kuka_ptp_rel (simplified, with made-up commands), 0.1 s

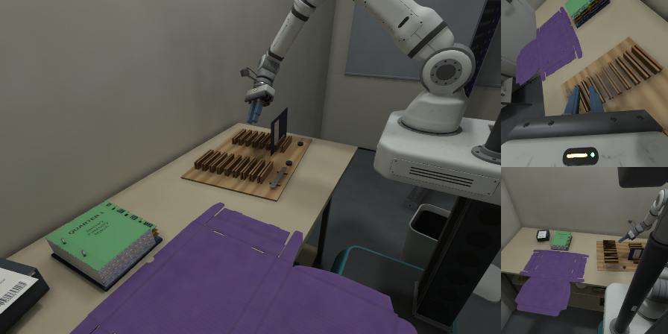R joints 4 46 99 55 60 -110, 594 124 196, -9 72 -69, 90 -25 -37, 17. Torso joints 596. Base. Camera 125 904 535, 46 -73 -51, -86 -51 -3

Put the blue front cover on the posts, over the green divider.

PTP_REL {A1 1.77, A2 -0.55, A3 -0.41, A4 -3.71, A5 0.26, A6 -2.39}
